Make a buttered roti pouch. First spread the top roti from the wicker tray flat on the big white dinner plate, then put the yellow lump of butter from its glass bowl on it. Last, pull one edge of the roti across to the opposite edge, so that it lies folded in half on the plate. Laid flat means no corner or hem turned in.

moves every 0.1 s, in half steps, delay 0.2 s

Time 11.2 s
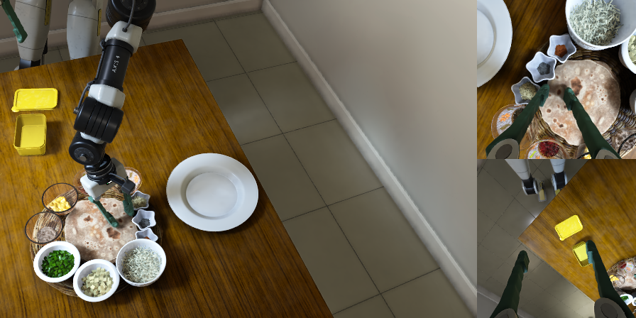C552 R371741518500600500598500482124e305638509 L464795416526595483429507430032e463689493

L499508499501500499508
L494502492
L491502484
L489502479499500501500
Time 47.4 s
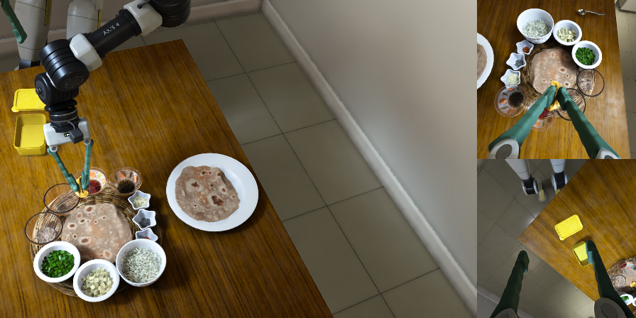C552 R371741518500600500598500481124e304638509 L442772423518585451406500466004e488679497

L601504513500526500490
L603504511499526501500
L604506512499526501500
L603504514499528501500
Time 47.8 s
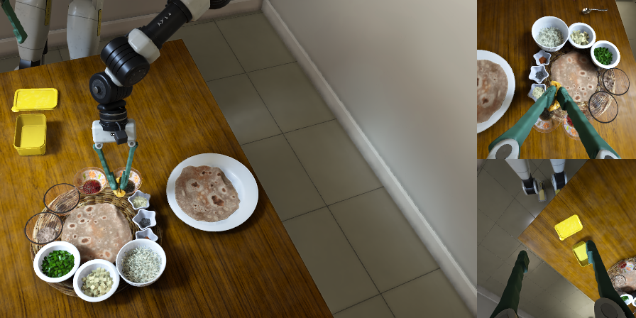C552 R371741518500600500598500482124e304638509 L467773426507585448401501487004e515671513

L603504514500526500500
L603504514500526500500
L603506514500526500500
L604506512500526500500
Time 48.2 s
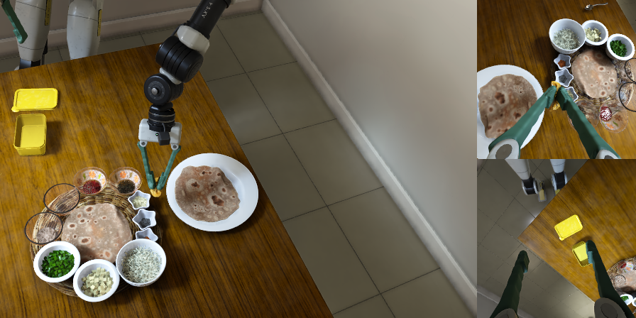C552 R371741518500600500598500482124e304638509 L487774429498585448400500505002e525667523

L598514513500524500500
L591526512500522500500e505500510
L577542510499520499500e494512495
L564552506499516499500
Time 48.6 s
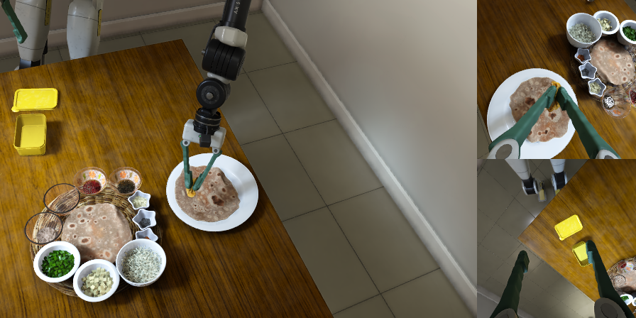C552 R371741518500600500598500482124e304638509 L510776432487585450403500524002e531665531

L550558507500512500500
L540552506500508500500
L522542506500504500500
L507532504499502499536
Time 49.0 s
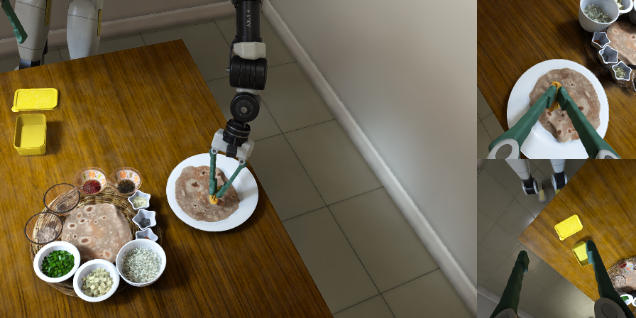C552 R371741518500600500598500482124e304638509 L526788434480585452407499537002e526672528

L500516500
L499508501501500499500
hold
hold
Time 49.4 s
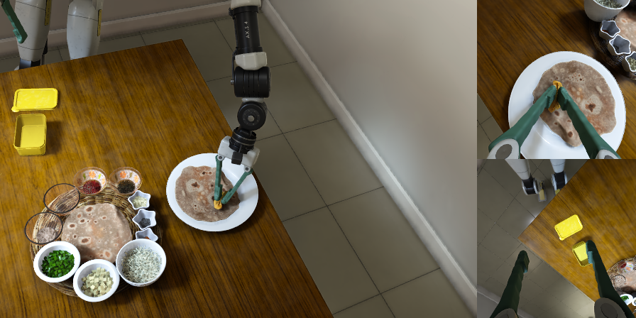C552 R371741518500600500598500482124e304638509 L527793434479585451408500539007e525675527

hold
L500490500
L500452500
L500418500
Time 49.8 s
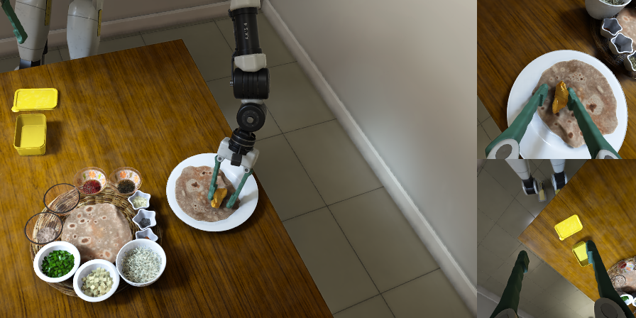C552 R371741518500600500598500482124e304638509 L527794434480585452408500539038e524676526

L501438501
hold
L499500499
hold
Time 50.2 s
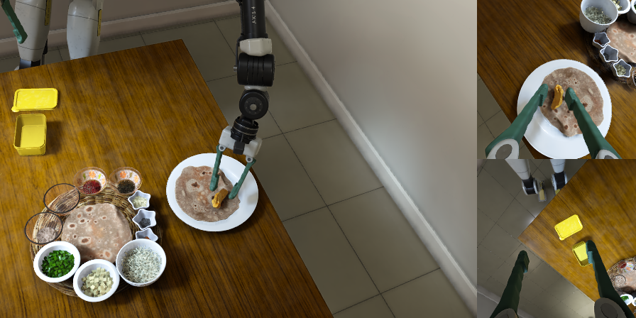C552 R371741518500600500598500481124e304638509 L527782434480585452408500539038e530667530

hold
hold
L489502506507502501503
L477504514516502501500
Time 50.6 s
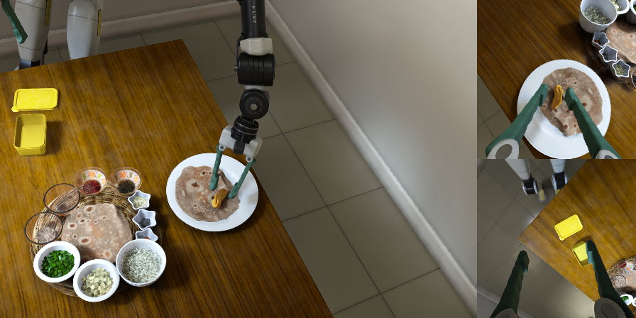C552 R371741518500600500598500482124e305638509 L527782434480585452408500539038e530667530

L463508518523502502500
L454510521528504501500
L449508524533504500500
L448508526534504501500
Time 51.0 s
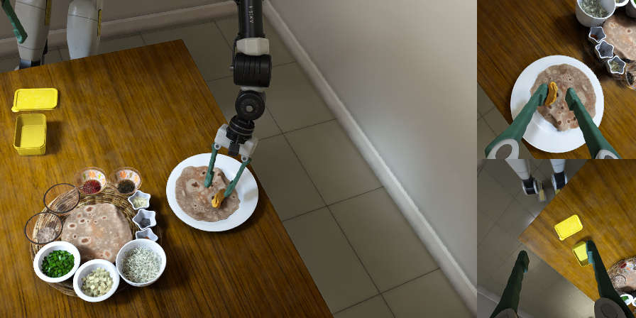C552 R371741518500600500598500482124e305638509 L521783437478590463409494540041e526667525

L448508529536504502500
L448508529536504502500
L450508526534504501500
L453506523531504501500
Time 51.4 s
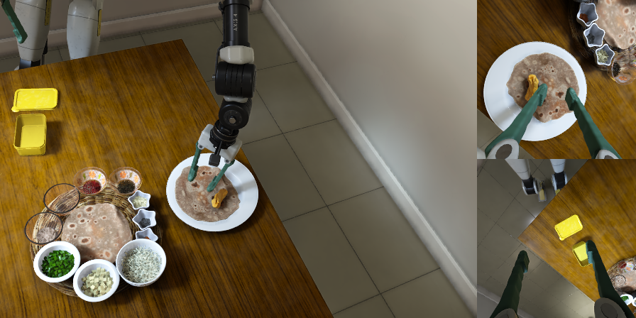C552 R371741518500600500598500482124e305638509 L512785442476596484410484540041e519667516

L463504518524504500500
L475502513516502501500
L488502508508500500500
hold
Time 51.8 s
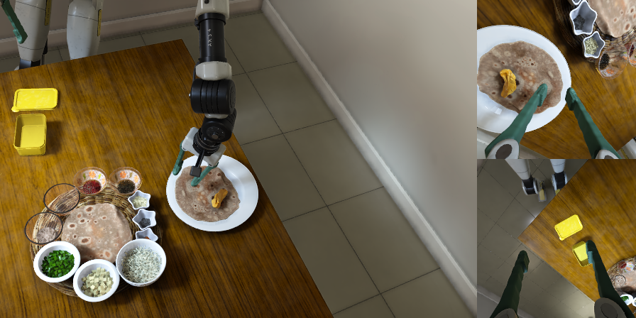C552 R371741518500600500598500482124e305638509 L502786447475597506411475538041e505670504

hold
hold
L500514500
L501530501
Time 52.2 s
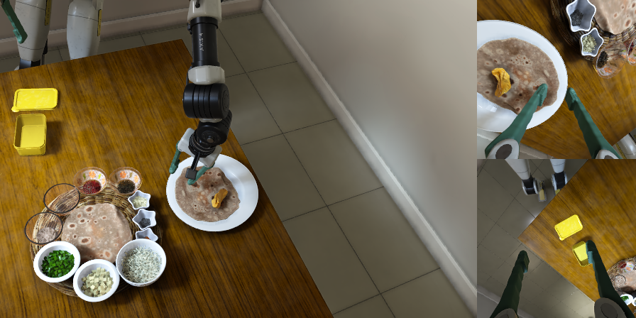C552 R371741518500600500598500481124e304638509 L500786448476596510411474537041e502670502

L501536501
L500530500
L501524501
L500520500
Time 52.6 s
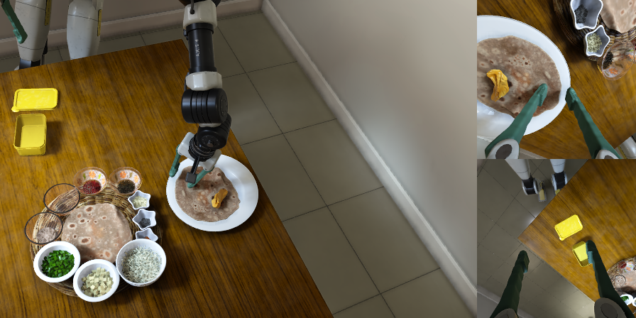C552 R371741518500600500598500482124e304638509 L500791448476596510411474537041e498675501

hold
L500508500500502500460
L500510500501502499460
L500510500500500497500
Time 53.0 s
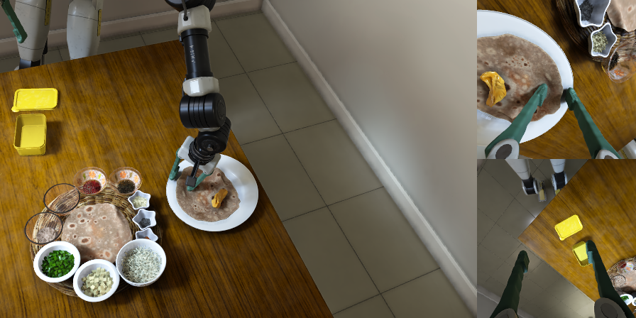C552 R371741518500600500598500482124e305638509 L500794449475596510411473537041e495678500

hold
hold
hold
hold
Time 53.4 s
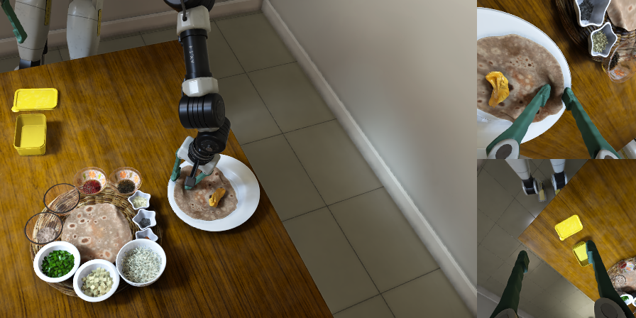C552 R371741518500600500598500482124e304638509 L500794449475596510411473537023e495678500

hold
hold
hold
hold
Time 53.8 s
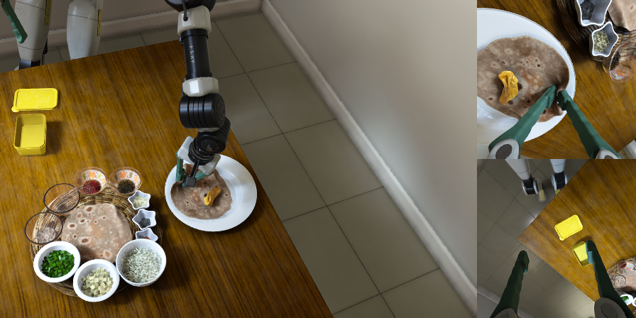C552 R371741518500600500598500482124e304638509 L500795449476597510411474537002e495678500

L490492502
L479480508
L465476515
L459482519
L465484515499500501500
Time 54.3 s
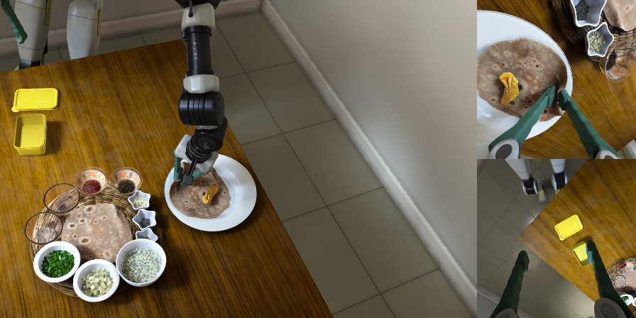C552 R371741518500600500598500482124e304638509 L497792450477597510411475537002e503673503

L486480506496500499500
L519470490491498498500
L548462479487498496500
L565468472486498495500
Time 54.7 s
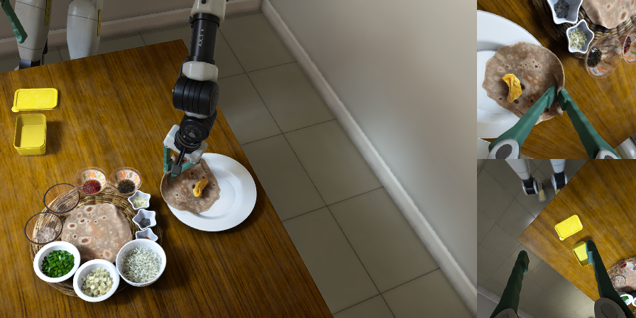C552 R371741518500600500598500482124e304638509 L492788452477597507411476538002e510668508

L570478469483498493500
L573494469484498491500
L575508467483498493500
L572522470483498493500
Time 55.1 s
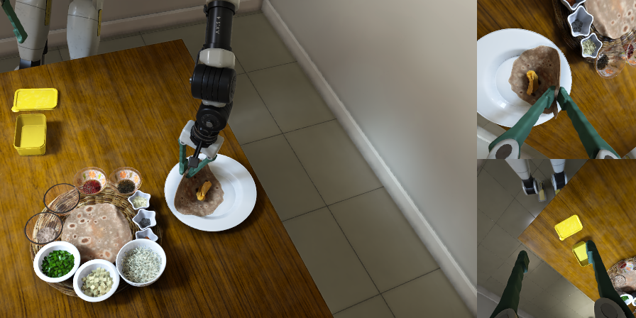C552 R371741518500600500598500481124e304638509 L507782446482598496409485539002e516665512

L569528471481498491500
L559530472484498491500
L550530477487500494500
L542530483491500495500
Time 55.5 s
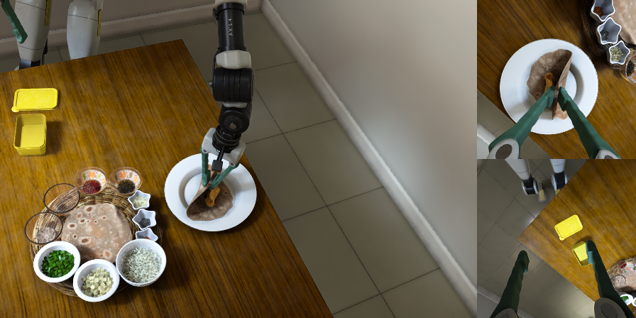C552 R371741518500600500598500482124e304638509 L522786439487598483408494539002e516670513

L535530485
L523530489497500497500
L515528492
L508518497
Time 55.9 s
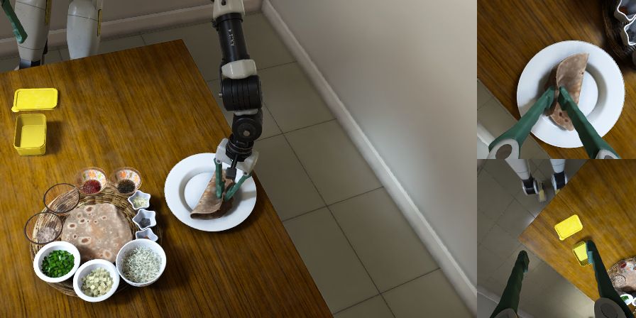C552 R371741518500600500598500482124e305638509 L530793435489597478408498539002e510677510

L503508497499500499500
L503500500
hold
hold
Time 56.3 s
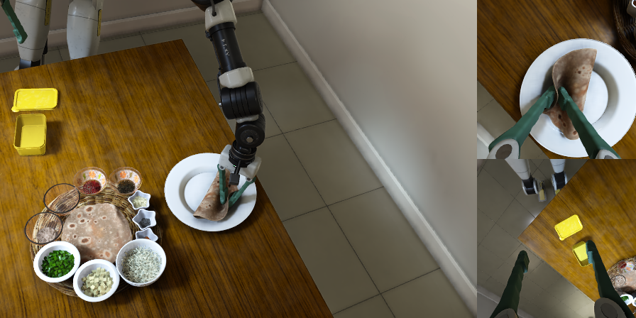C552 R371741518500600500598500482124e304638509 L532796435490597477408500539002e507679509

hold
hold
L496484502
L492468503
L479472508
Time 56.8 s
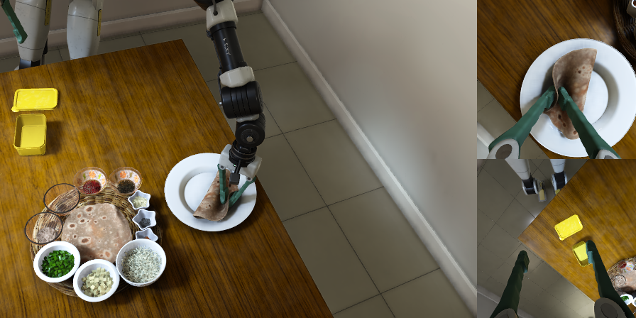C552 R371741518500600500598500482124e304638509 L532795435490597477408500539002e508679509

L468488515
L472506510
L485520505
L495518503
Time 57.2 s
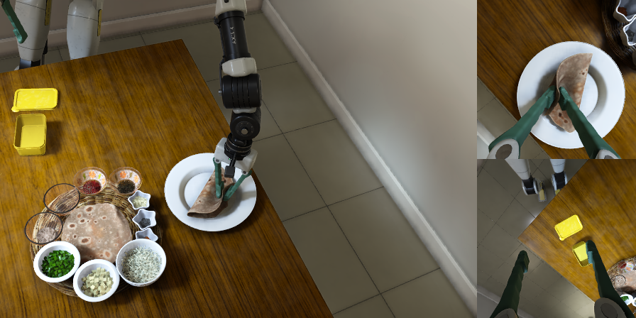C552 R371741518500600500598500481124e304638509 L527791437491597477408500539002e516672514

hold
hold
hold
hold
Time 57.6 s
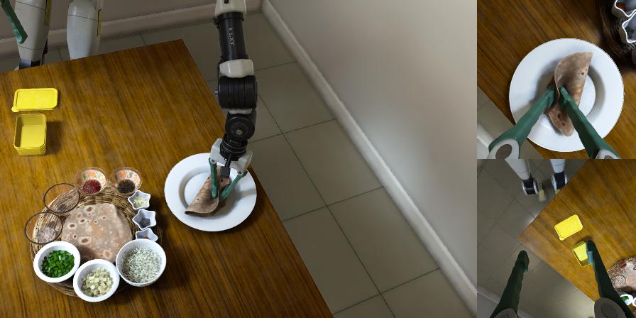C552 R371741518500600500598500482124e304638509 L526793437490597477408500539002e515674514

L503502497500500500512
L505502497500500500525
L508502497
L511500494
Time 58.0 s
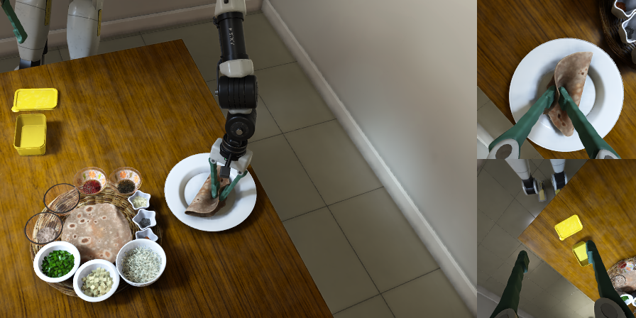C552 R371741518500600500598500482124e305638509 L526793437490597477408500539002e515674514

L510500495
L508498497500500500510
L508492497
L505484497500498500526
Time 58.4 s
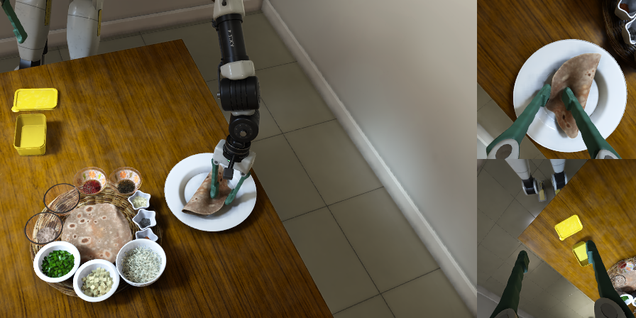C552 R371741518500600500598500482124e304638509 L528793436490597477408500539027e513675513

L504480498
L504478498
L503468500
L501454499
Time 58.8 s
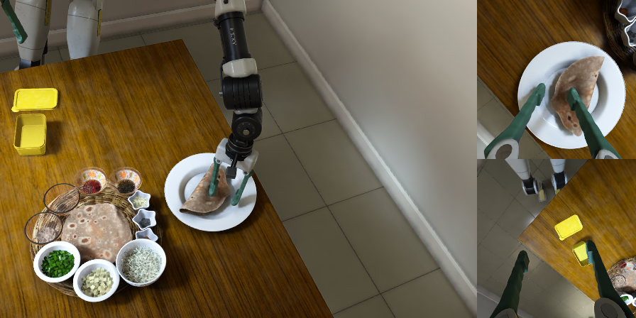C552 R371741518500600500598500482124e304638509 L530790436490597477408499538060e515672513

L501434499
L500422500e529444518
L499428501
L499448501
